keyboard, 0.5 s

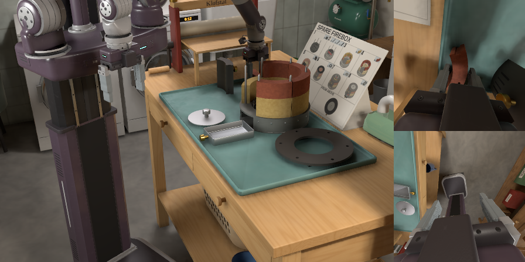R -211 489 1234, 0 100 0, -72 0 -69, 94. L 215 740 1982, 1 100 0, -92 1 -39, 46. Base. Camera 792, -2 45 90, 100 4 0

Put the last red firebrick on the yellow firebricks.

L> d1 s2 x25
